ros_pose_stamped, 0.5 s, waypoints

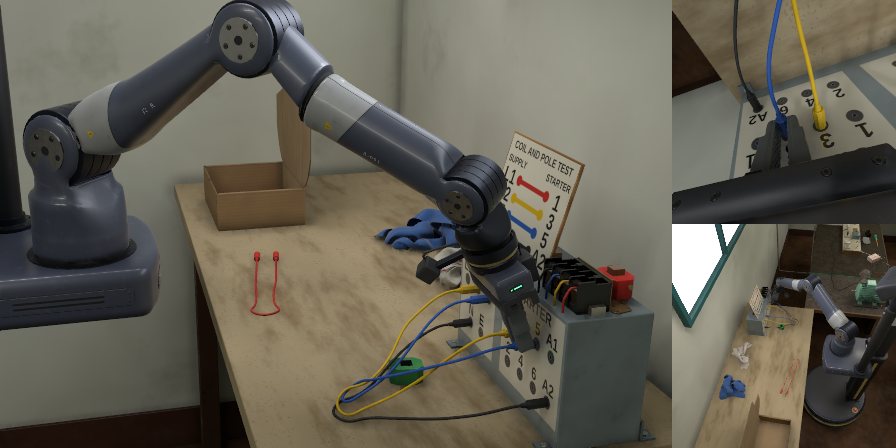R 610 -398 131, 37 1 -93, 3 100 2, 11. Base. Camera 94 -1364 643, 25 91 -32, 97 -26 1
pose: {position: {x: 0.6100, y: -0.3984, z: 0.1311}, orientation: {x: 0.018, y: 0.982, z: 0.006, w: 0.190}}
gripper: {position: 0.0108}
base: {forward: 0.0000, left: 0.0000, turn_left: 0.000}

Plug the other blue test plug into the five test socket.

pose: {position: {x: 0.6248, y: -0.3983, z: 0.1322}, orientation: {x: 0.013, y: 0.981, z: 0.005, w: 0.195}}
gripper: {position: 0.0004}
base: {forward: 0.0001, left: 0.0000, turn_left: 0.000}
